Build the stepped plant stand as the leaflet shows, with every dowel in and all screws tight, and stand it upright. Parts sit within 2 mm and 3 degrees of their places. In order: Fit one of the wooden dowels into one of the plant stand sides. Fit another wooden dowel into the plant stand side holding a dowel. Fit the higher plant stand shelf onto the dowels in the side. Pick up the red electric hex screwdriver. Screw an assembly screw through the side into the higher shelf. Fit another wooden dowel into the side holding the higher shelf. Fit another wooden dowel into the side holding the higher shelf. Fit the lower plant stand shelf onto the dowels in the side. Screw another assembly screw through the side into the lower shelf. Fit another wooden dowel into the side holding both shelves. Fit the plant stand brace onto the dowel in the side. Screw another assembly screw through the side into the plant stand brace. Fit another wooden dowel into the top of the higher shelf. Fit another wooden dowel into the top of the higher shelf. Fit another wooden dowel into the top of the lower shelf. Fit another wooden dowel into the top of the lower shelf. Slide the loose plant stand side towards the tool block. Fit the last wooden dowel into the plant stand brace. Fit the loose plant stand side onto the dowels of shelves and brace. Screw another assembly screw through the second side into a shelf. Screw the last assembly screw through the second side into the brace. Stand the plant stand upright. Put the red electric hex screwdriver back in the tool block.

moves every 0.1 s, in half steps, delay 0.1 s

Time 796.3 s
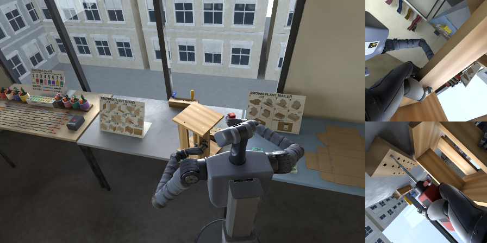C542 R561805589476508597407528474000t524533625i521547613m505533594r492532594l474543604e649795491 L511805531555475579418500557011t516468624i522442625m504441625r487442620l473444608e441819432

R500512500
R501512498
hold
hold
hold
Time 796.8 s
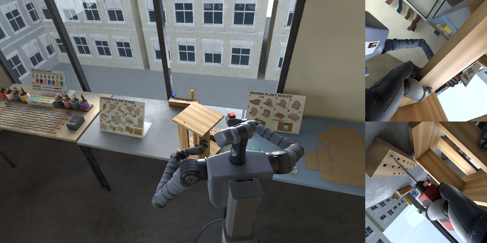C542 R561805589476509597407527474000t523533625i521547613m505533594r492532594l473543604e649795492 L511805531555475580418500557011t516468624i522442625m504441625r487442620l473444608e441819432

hold
hold
hold
hold
R501500498
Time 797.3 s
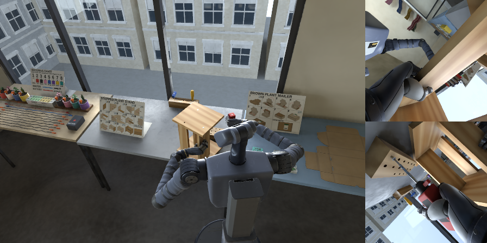C542 R561806589476509597407527474000t523533625i521547613m505533594r492532594l474543604e649795492 L511805531555475580418500557011t516468624i522442625m504441625r487442620l473444608e441819432

R501494498
R501490498
R503484499
R503480499
R500480500
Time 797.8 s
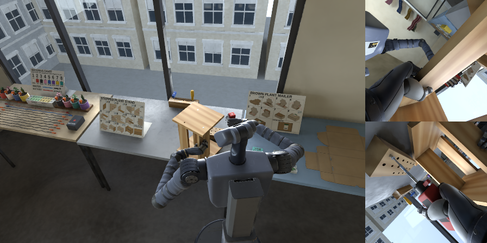C542 R561804589476508597407528474000t524533625i521547613m505533594r492532594l474543604e649794492 L511805531555475580418500557011t516468624i522442625m504441625r487442620l473444608e441819432

R498474499
R498468499 Lt507448464m501511496r501504499
R501464498
R503460499
R503458499
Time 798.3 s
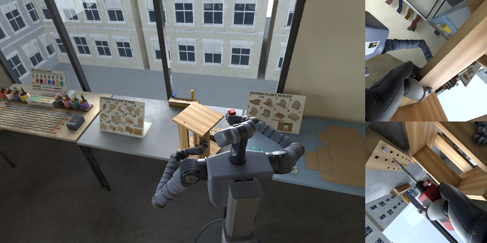C542 R561795589476508597407528474000t524533625i521547613m505533594r492532594l474543604e649792493 L511805531555475579418500557011t516468624i522442625m504441625r488442621l473444608e441819432

R500458500
R498474499
hold
R501498498
hold
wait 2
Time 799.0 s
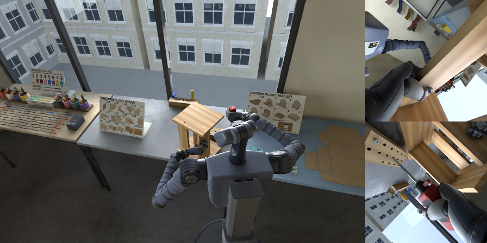C542 R561790589476508597407528474000t524533625i521547613m505533594r492532594l474543604e650790494 L511805531555475579418500557011t516468624i522442625m504441625r488442621l473444608e441819432

hold
hold
R500500500
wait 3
R501524498
R501550498
R501560498
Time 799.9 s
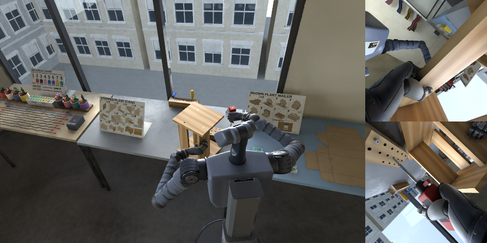C542 R561794589476508597407528474000t524533625i521547613m505533594r492532594l474543604e649792493 L511805531555475579418500557011t516468624i522442625m504441625r488442621l473444608e441819432

R501550498
R503536499
R501520498
R501508498
hold
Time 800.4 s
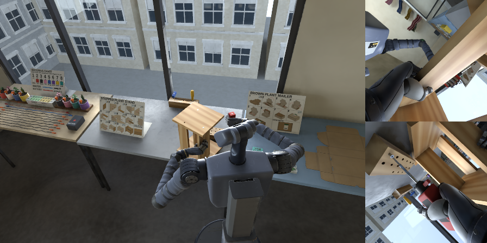C542 R561804589476508597407528474000t524533625i521547613m505533594r492532594l474543604e649794492 L511805531555475579418500557011t516468624i522442625m504441625r488442621l473444608e441819432

hold
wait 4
R500500500
R497500501
hold
R500500500
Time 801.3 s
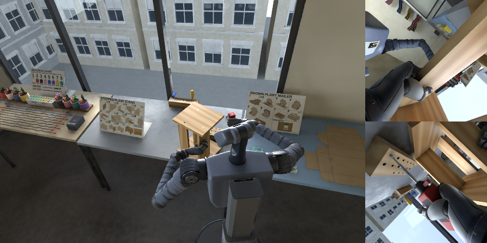C542 R561805589476508597407528474000t524533625i521547613m505533594r492532594l474543604e649794492 L511805531555475579418500557011t516468624i522442625m504441625r488442621l473444608e441819432

R500504500 Li497527486m500511495l502502499
R501506498
R501508498
R501510498
Ll500501500
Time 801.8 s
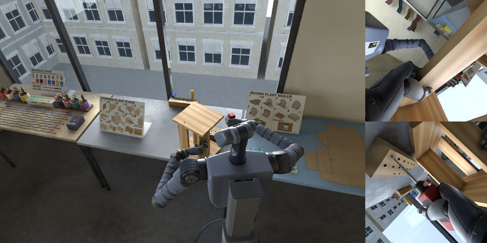C542 R561806589476508597407528474000t523533625i521547613m505533594r492532594l474543604e648795492 L511805531555475579418500557011t516468624i522442625m504441625r488442621l474444608e441819432

hold
hold
hold
hold
hold
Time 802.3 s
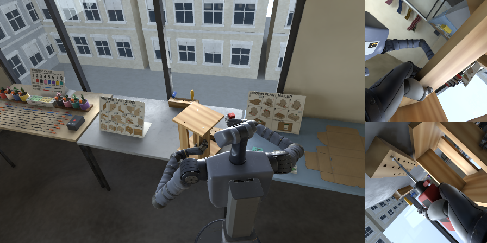C542 R560806589476509597407528474000t523533625i521547613m505533594r492532594l474543604e648795492 L511805531555475579418500557011t516468624i522442625m504441625r488442621l474443608e441819432

hold
R501502498
R501496498
R500490500
R500484500
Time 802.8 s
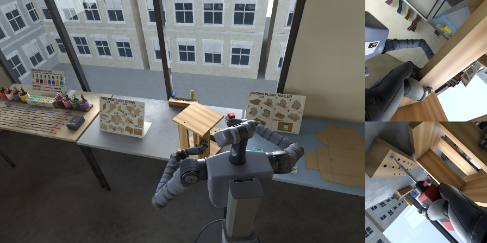C542 R560806589476509597408528474000t524533625i521547613m505533594r492532594l474543604e648795492 L511805531555475579418500557011t516468624i522442625m504441625r488442621l474443608e441819432

R500480500
R503480499
R503474499
R501468498
R500464500
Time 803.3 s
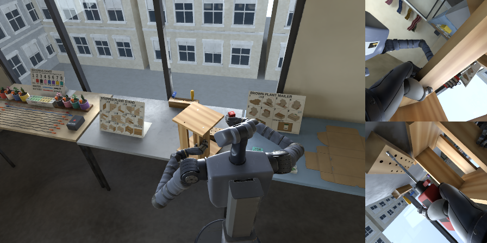C542 R561800589476508597407528474000t524533625i521547613m505533594r492532594l474543604e649793493 L511805531555475579418500557011t516468624i522442625m504441625r488442621l474443608e441819432

R500460500
R500458500
R501460498
R501472498
hold
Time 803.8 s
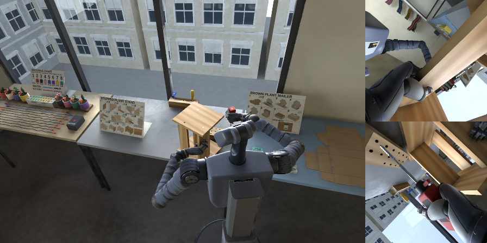C542 R561791589476508597407528474000t524533625i521547613m505533594r492532594l474543604e649790495 L511805531555475579418500557011t516468624i522442625m504441625r488442621l474443608e441819432

hold
hold
R490466503
R478430506 Lt507448463l499502500
R470404510500498500500
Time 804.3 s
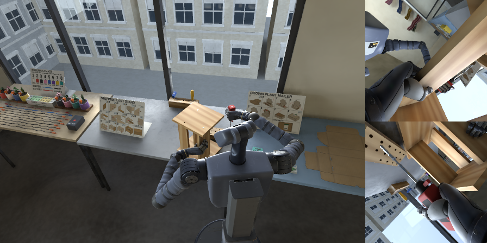C542 R558783590476508597407528474000t524533625i521547613m505533594r492532594l474543604e648788498 L511805531555475579418500557011t516468624i522442625m504441625r488442621l473443609e441819432

R468400509
R468394509
R467396508 Ll500503499
R465396507498498499500
R464396505
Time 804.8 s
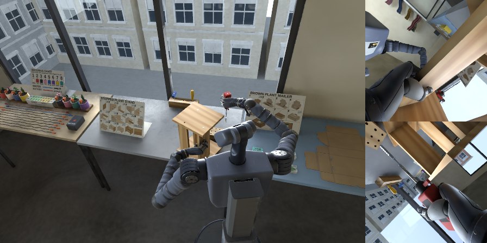C542 R550759593475508596408528473000t524533625i521547613m505533594r492532594l474543604e641779507 L511805531555475579418500557011t516468624i522442625m503441625r488442621l472444609e441819432

R463394500
R462396498
R458400496
R454402492500498500500
R447406483 Lt507448464l501503499
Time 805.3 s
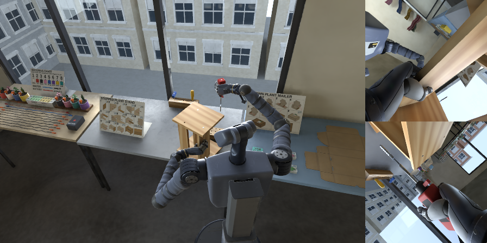C542 R538729593474509596408528472000t524533625i521547613m505533594r492532594l474543604e626759518 L511805531555475579418499557011t516468624i522442625m503441625r488442621l472444609e441819432

R439414474
R429430463
R420446453
R414468446498500499500
R412486441
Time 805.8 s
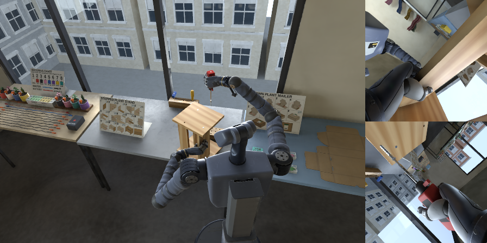C542 R518713582473509596408528472000t524533625i521547613m505533594r492532594l474543604e611746521 L511805531555475579418499557011t516468624i522442625m503441625r488442621l473444609e441819432

R412498439500502500500
R412508439
R412514441
R412518441498500499500
R412520441e434488493
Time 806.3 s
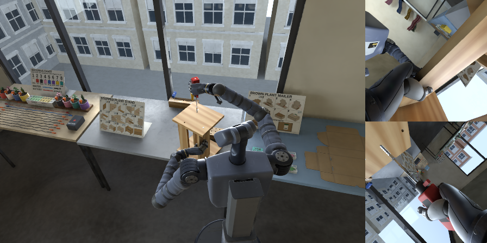C542 R494715567474509596408529473000t524533625i521547613m505533594r492532594l474543604e594743521 L511805531555475579418499557011t516468624i522442625m503441625r488442621l473444609e441819432

R413522444498502499500e449464488
R425520451e463446485
R442514462e472450484
R470508479e487470490
R492502493
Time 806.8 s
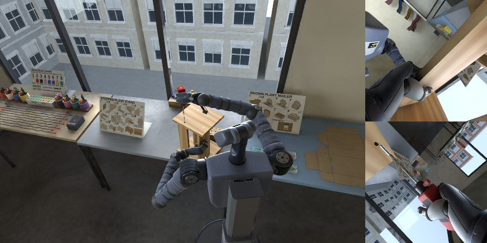C542 R476720555476509597408529474000t524533625i521547613m505533594r492532594l474543604e583733518 L511805531555475579418500557011t516468624i522442625m503441625r488442621l473444609e441819432

hold
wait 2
Lt507448463r500504499l502503499
hold
hold
R506504507
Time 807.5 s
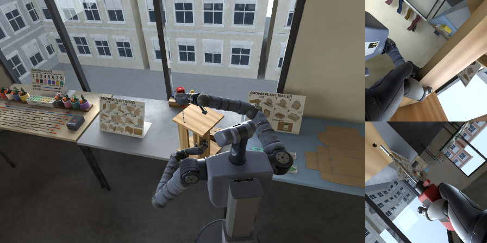C542 R476720556475509596408529474000t524533625i521547613m505533594r492532594l474543604e584733518 L511805531555475579418499557011t516468624i522442625m503441625r488442621l473444609e441818432

R509508514e513494501
R508510512e511488500
R506506502e509486499
R501508496e507488499 Lr500505498l501502499
R501510498498500499500e505488498
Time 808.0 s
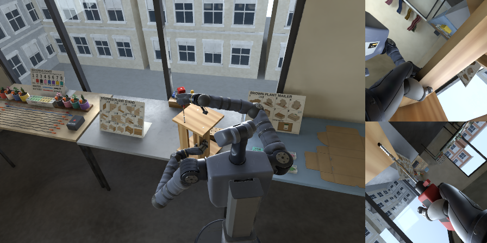C542 R477723558475509597408529474000t524533625i521547613m505533594r492532594l474543604e587731518 L511805531555475579418499557011t516468624i522442625m503441625r487442621l473444609e441818432

R501506498e501492498
Re503496499
hold
hold
hold
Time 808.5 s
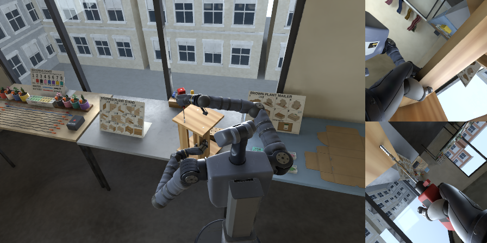C542 R477724558475510596408529474000t524533625i521547613m505533594r492532594l474543604e587730518 L511805531555475579418499557011t516468624i522442625m503441625r487442621l473444608e441819432

hold
R501500498 Li498527487l500501500
R501504498
R501508498e500498500
R501510498e504496500
R503510497e504496500
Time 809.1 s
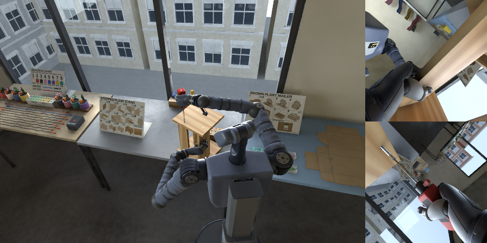C542 R477725558475510596408529474000t524533625i521547613m505533594r492532594l474543604e587730518 L511806531555475579418499557011t515468624i520441625m503441625r487442621l473443609e441818432

R503510499e504498500 Li499528486m501512495l501503499
R501508498e500498500
R501508498e502498501
R503510499e506498500
R503508499e504498500
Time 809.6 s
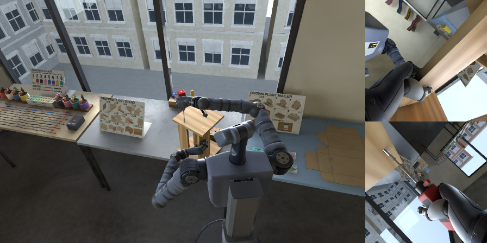C542 R477729558475510596408529474000t523533625i521547613m505533594r492532594l474543604e588730518 L511805531555475579418499557011t515468624i521441625m503441625r487442621l473444609e441818432

Re498498499
hold
hold
hold
R501508498
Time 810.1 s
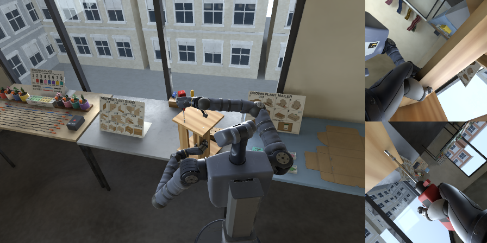C542 R477729558475510596408528473000t523533625i521547613m505533594r492532594l474543604e588729518 L511805531555475579418499557011t515468624i521441625m503441625r487442621l473444609e441818432

R501512498
R501516498
R501516498
R500518500
R500518500 Li498527486l500502499
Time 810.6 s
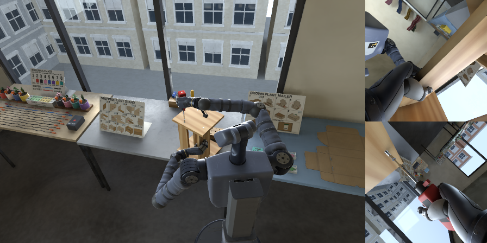C542 R477729558475510596408528473000t523533625i521547613m505533594r492532594l473543604e589730518 L511805531555475579418499557011t515468624i521441625m503441625r487442621l473444609e441818432

R501518498
R501518498
hold
R499518497
hold
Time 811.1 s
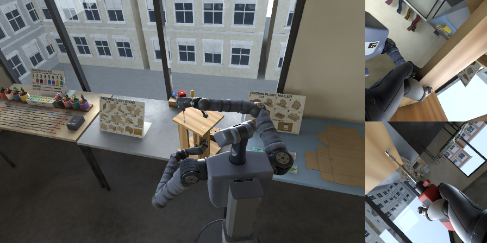C542 R477730558475510596408528473000t523533625i521547613m505533594r492532594l473543604e589731518 L511805531555475579418499557011t515468624i521441625m503441625r487442621l472444608e441818432

hold
R501516498
R501516498
R501516498
R501518498
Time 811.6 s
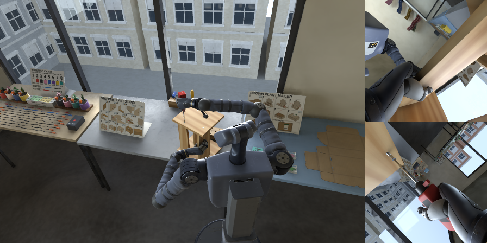C542 R477731558474510596408528473000t523533625i521547613m505533594r492532594l473543604e589731519 L511805531555475579418499557011t515468624i521442625m503441625r487442621l472444608e441818432

hold
R501518498
hold
R501518498
hold
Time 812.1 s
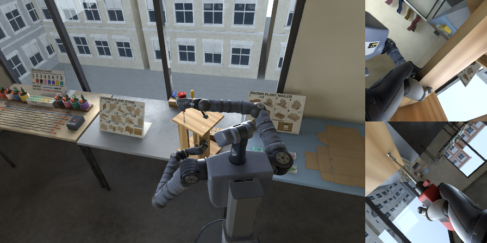C542 R477732558474509596408528472000t523533625i521547613m505533594r492532594l473543604e589732519 L511805531555475579418499557011t515468624i521441625m503441625r487442621l472444608e441818432

hold
hold
hold
hold
hold
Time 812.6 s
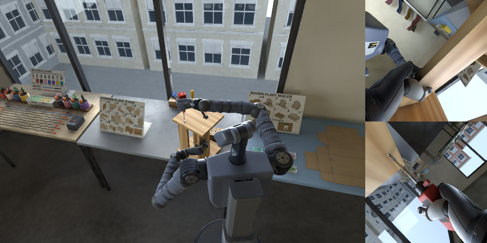C542 R477732558473509596408528472000t523533625i521547613m505533594r492532594l473543604e589732519 L511805531555475579418500557011t515468624i521441625m503441625r487442621l472444608e441818432

hold
hold
R501512498
R501514498
R501516498
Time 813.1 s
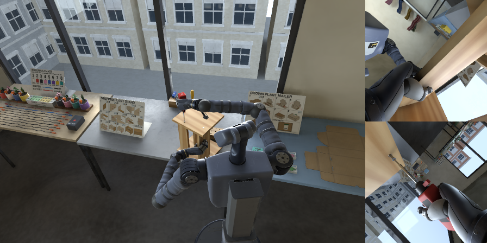C542 R477733558473509596408528472000t523533625i521547613m505533594r492532594l473543604e589732519 L511805531555475579418499557011t515468624i521441625m503441625r487442621l472444608e441818432

R501518498
R501520498
hold
hold
R500520500
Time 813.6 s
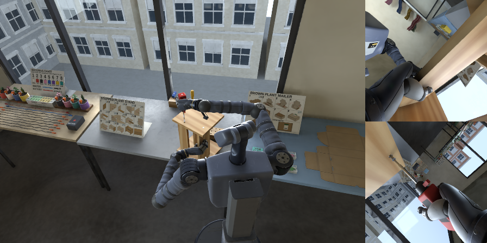C542 R477733558473509596408528471000t523533625i521547613m505533594r492532594l473543604e589733519 L511805531555475580418499557011t515468624i521442625m503441625r487442621l472444608e441818432

hold
R501520498
hold
hold
R501518498
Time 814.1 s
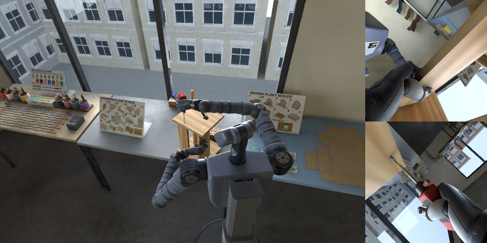C542 R477734558473510596408528471000t523533625i521547613m505533594r492532594l473543604e590733519 L511805531555475580418499557011t515468624i521442625m503441625r487442621l472444608e441818432

R503518499
R503518499
R500520500
hold
hold
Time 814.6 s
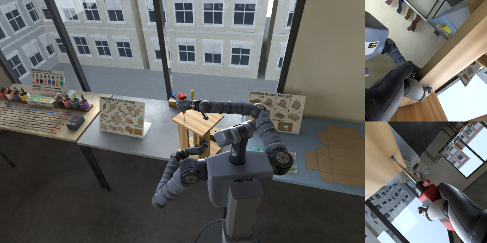C542 R477734558472509596408528471000t523533625i521547613m505533594r492532594l473543604e590734519 L511805531555475580418499557011t515468624i521442625m503441625r487442621l472444608e441818432

R501518498
R501518498
R503520499
hold
hold
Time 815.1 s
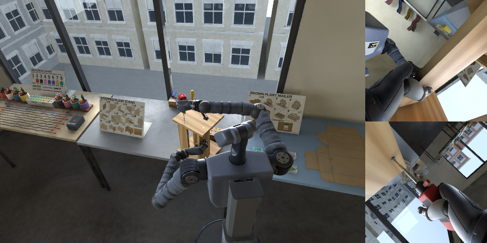C542 R477735557472509596409528471000t523533625i521548613m505533594r492532594l473543604e590734519 L511805531555475580418499557011t515468624i521442625m503441625r487442621l472444608e441818432

R500518500
R500518500
R500518500
R503518499
R503518499
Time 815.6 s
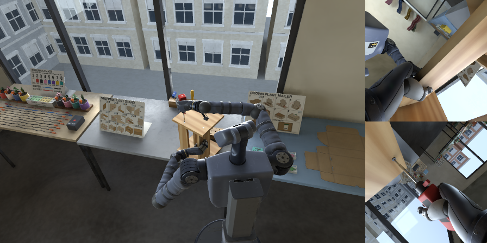C542 R477736558472509596409528470000t523533625i521547613m505533594r492532594l473543604e590734519 L511805531555475580418499557011t515468624i521442625m503441625r487442621l472444608e441818432

R502518501
R500518500
R500518500
R500518500
R502520501
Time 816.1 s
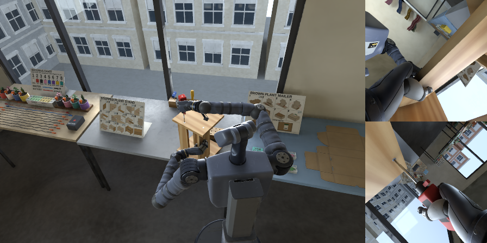C542 R477736557471509595409528470000t523533625i521548613m505533595r492532594l473543604e590735520 L511805531555475580418499557011t515468624i521442625m503441625r487442621l472444608e441818432

hold
R502520501
hold
hold
hold
R502522501
hold
R502520501
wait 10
Lt506448463i498527487r501506498l501501500
hold
hold
hold
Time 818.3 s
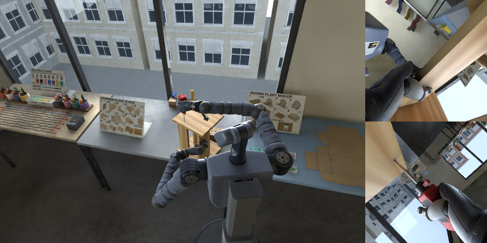C542 R477736557471509595409528469000t523533625i521548613m505533594r492531594l473542603e590735520 L511806531555475579418499557011t515468624i521441625m503441625r487442621l473443609e441818432

hold
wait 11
R502512501
R502502501e491482494
R500492500e488468491
R503482499e491466490
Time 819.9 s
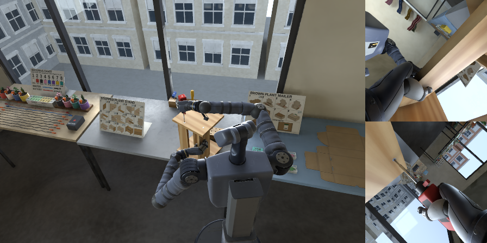C542 R477736558471510595409529470000t523533625i521548613m505533595r492532594l473543603e591732519 L511806531556475579418500557011t515468624i521441625m503441625r487442621l473443609e441819432

R505462498e494464489
R514444501e498462488 Ll499502500
R542442513e526466493
R572466529496502499500e563482499
R594474544 Ll500503499
